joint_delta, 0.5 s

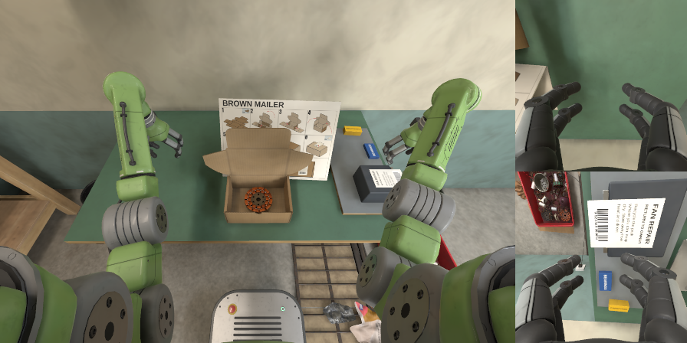R joints 32 28 53 33 52 -137 -71, 566 -499 142, 9 -6 -99, -1 100 -6, 57, tips 18 -37 146, 18 37 147, -18 37 147, -18 -37 147. L joints 14 6 78 37 61 -147 -43, 572 310 168, 14 1 -99, 0 100 0, 60, tips 18 38 147, 18 -38 146, -18 -38 146, -18 37 146. Torso joints 659. Base. Head 0 54. Camera 105 0 696, 58 0 -81, 0 -100 0

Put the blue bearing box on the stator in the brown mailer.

R502492510503505494502501t500499500i500500500m500500500r500500500 L501490511503504495503501t500500500i500500500m500500500r500500500 B602500500
